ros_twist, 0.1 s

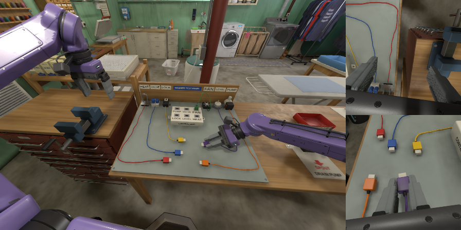R 462 -103 51, -12 76 -64, 97 22 8, 23. L 462 361 276, 0 0 -100, 0 100 0, 94. Base. Camera 131 13 525, 72 12 -69, 17 -99 0

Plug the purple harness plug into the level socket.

right_twist: {linear: {x: 0.070, y: 0.057, z: 0.043}, angular: {x: -0.60, y: -0.74, z: 0.68}}
right_gripper: {position: 0.000}
left_twist: {linear: {x: 0.000, y: 0.000, z: 0.000}, angular: {x: 0.00, y: 0.00, z: 0.00}}
left_gripper: {position: 0.094}
cmd_vel: {linear: {x: 0.000, y: 0.000}, angular: {z: 0.00}}
